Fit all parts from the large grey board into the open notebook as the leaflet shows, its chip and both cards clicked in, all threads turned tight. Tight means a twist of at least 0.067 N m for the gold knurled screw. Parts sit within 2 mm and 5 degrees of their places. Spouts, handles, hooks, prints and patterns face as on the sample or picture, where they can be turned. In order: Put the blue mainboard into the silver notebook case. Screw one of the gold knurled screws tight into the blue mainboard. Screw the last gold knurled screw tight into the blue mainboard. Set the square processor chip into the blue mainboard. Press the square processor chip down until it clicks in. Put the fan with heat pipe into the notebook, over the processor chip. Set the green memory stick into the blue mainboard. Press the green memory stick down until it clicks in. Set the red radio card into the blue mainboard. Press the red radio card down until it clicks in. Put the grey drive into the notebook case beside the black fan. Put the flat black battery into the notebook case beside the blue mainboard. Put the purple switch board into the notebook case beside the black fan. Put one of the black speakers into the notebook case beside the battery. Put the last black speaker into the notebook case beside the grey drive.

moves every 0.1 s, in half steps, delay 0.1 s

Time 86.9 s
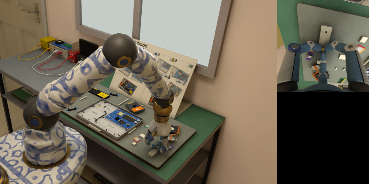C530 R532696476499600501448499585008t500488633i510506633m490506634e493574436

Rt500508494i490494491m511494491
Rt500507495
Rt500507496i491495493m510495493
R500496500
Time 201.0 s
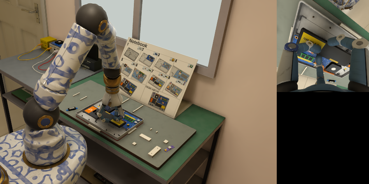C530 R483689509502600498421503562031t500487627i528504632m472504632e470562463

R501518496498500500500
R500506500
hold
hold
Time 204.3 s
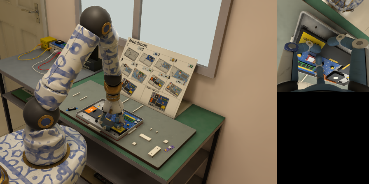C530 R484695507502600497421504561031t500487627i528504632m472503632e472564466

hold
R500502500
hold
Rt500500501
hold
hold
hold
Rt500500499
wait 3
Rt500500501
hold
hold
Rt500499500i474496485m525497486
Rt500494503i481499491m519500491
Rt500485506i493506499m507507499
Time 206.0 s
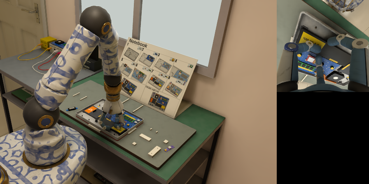C530 R484695507502600497421504561031t500487627i528504632m472503632e472564466

Rt500481508i502511503m498512503
R500502500t500483506i503512503m496513503
Rt500486505i503510502m496511503
Rt500491502i503508502m497509502
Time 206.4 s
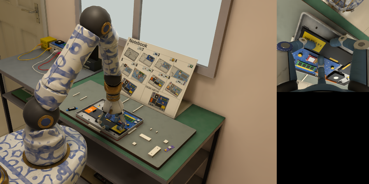C530 R484695507503600497421504561045t500471633i528512634m472512634e472564466

Rt500493502i502507501m498508502
Ri500501500
Ri499498500
R500504500t500497503m497505503
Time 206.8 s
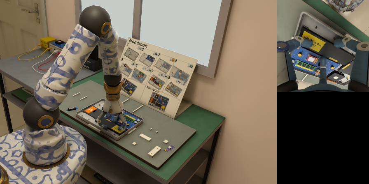C530 R484695507503600497421504561054t500465633i531519636m471518634e472564466

R500498500t500496504m496504503
R500490500t500497504
R500478500500500502500m497501502
R500468500t500502500m500497500
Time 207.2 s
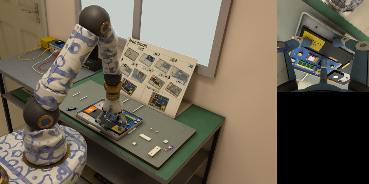C530 R484694507502600497421504561058t500462636i530517636m469522637e471563465

R500466500t500504499m502496499
R500472500t500504498m502496498
R500486500
Rm501499499
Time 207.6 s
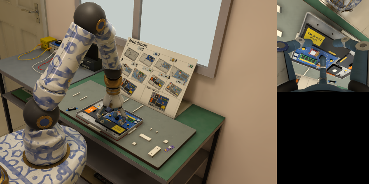C530 R484687507502600497421503561054t500465636i530517636m469518636e468560461

hold
hold
R517500493500502500500t500502498i497498497m504498497
R538500483500504500500t500509497i492495497m508495497
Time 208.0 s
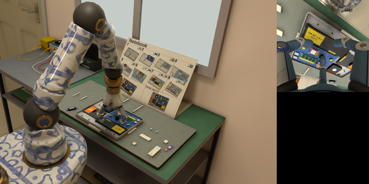C530 R484686507502600497421503561053t500466635i530517636m470517635e468560461

R562500471500508500500t500511498i490494498m510494498
R581502462500510502500i491495499m510494499
R594502457502510502500t500504500i495497500m504497500
R600502454502510500500t500505500i495498500m504498500
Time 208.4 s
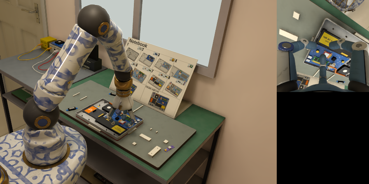C530 R497687501501600497424502565031t500476633i521512633m480512633e473562456

R599502452502512500500i496498500m504498500
R602502454502512500500
R602502454500510500500t500499500m501500500
R600502454500512498500t500503498i494496497m505497497
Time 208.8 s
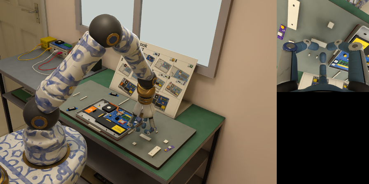C530 R519687492499600499430500571021t500481633i516509633m485509633e482566449

R594502455500512498500t500501500i499500500m500499500
R586502459502510500500t500503499i496498498m504498498e540534471
R566506470502506500500t500501501i502501501m498501501
R542508483500504498500
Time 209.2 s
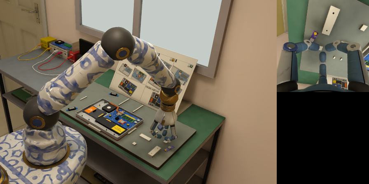C530 R540688482499600500436499577015t500482632i512507632m487507631e492574443

R517506493
hold
R500500500
hold
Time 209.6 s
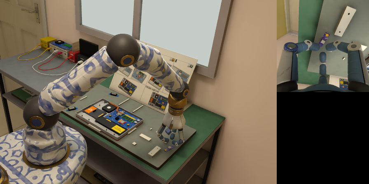C530 R546689480499600500438499578017t500483633i514508632m485508632e494576442

R500502500
R498512500
R498524500
R498530500
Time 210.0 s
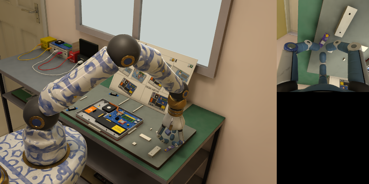C530 R546691480499600500438500578017t500483633i514508632m485508632e495577442

R498530500
R498524500
R500516502502500500500
R500508500
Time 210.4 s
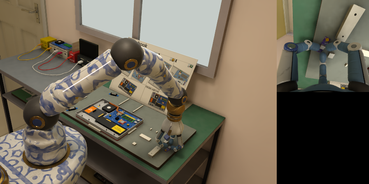C530 R545697480499600500438499578017t500483633i514508632m485508632e497580443

R500502500
hold
hold
R500490500
R500480500
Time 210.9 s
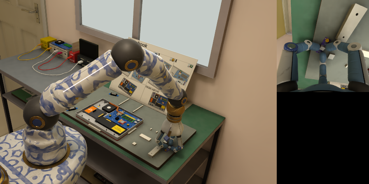C530 R545697480499600501438499578017t500483633i514508632m485508632e498580443

R500472500
R500470500
R500472500
R500478498
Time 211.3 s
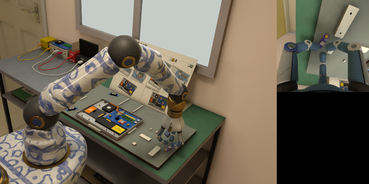C530 R545691480499600501438499578017t500483633i514508632m485508632e496578442

R502486498
R500496500
hold
hold
R500512500
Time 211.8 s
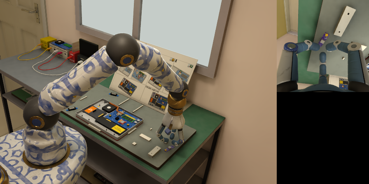C530 R545689480499600501437499578017t500483633i514508632m485508632e494576442

R500524502
R500530502498500500500
R498532500
R498526500
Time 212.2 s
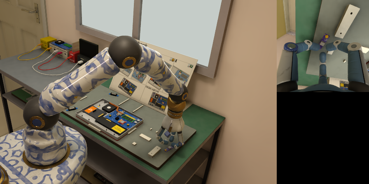C530 R545693480499600500438499578017t500483633i514508632m485508632e496579443

R500516500
hold
hold
hold
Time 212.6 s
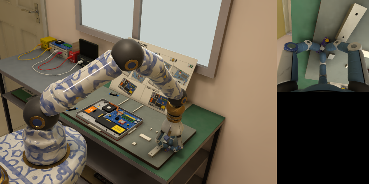C530 R545697480499600500438499578017t500483633i514508632m485508632e498581444

Rt500505500i496498500m504498500
hold
Rt500505500i496498500
Rt500505500i496498500m504498500
Rt500504500i496498500
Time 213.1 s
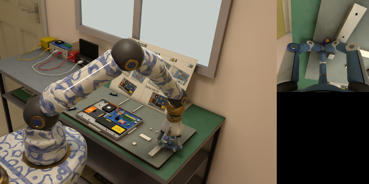C530 R545697480499600500438500578009t500488633i511506632m488507632e498580444

Rt500500499i498498499m502499499
Rt500502497i495496496m505497496
Rt500503497i494496495m506497495
Rt500504497
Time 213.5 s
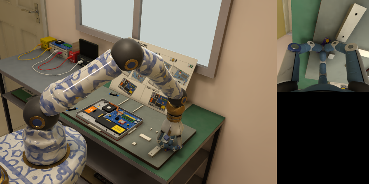C530 R545697480499600500438500578008t500488633i510506633m489506633e498580444

hold
R500498500
R500494500
R500490500
R500488500
R500486500
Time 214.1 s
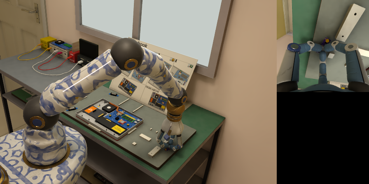C530 R545696480499600500438500578008t500488633i510506633m489506633e497580444

R500484500
R500486500
hold
R500498500
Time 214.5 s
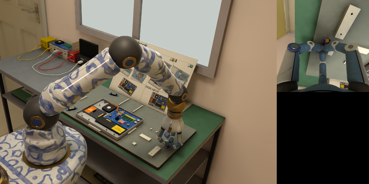C530 R545693480499600500438500578008t500488633i510506633m489506633e496578443

hold
hold
R495484505
R488472512
R465472533500496500500
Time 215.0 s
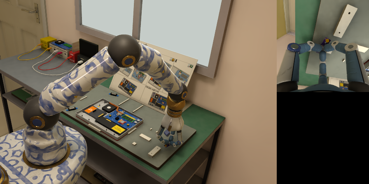C530 R544691481499600500438500578008t500488633i510506633m489506633e495577443

R445480554500494500500
R429488567500494500500
R421496573500494502500
R422500577500494502500
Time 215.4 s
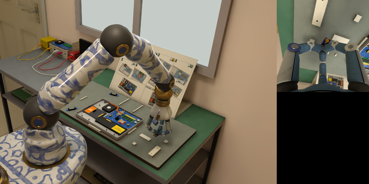C530 R531687493500600500434500575008t500488633i510506633m489506633e489572448

R422500577502494500500
R422500575502494500500
R421500573500492502500
R422500575500492502500
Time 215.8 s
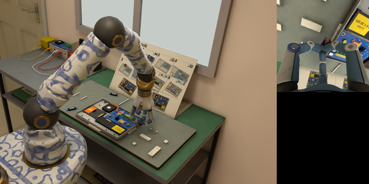C530 R513687509500600500431500572008t500488633i510506633m489506633e484569458

R422500575500494500500
R420498575500494500500
R422500575502494500500e483508542
R421500573502494502500e483510542
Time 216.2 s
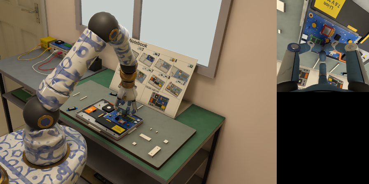C530 R496687526500600499427500569008t500488633i510506633m489506633e478569468

R421500573500492502500e478512549
R422500575500492500500t500503498e476514551
R422500575500494500500
R425504570502494500500
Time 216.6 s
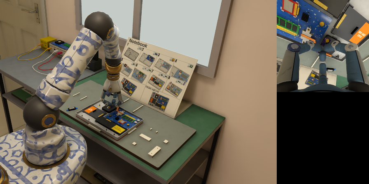C530 R478687542500600499424500564008t500488633i510506633m489506633e473572479

R433510560502494500500
R457518542
R479524522
R493516507
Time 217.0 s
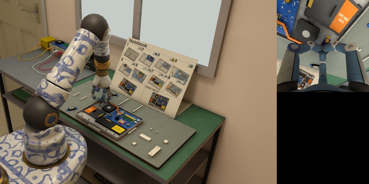C530 R466690553500600499422500562008t500488633i510506633m489506633e468576489

R498506500
R500500498
hold
hold
hold
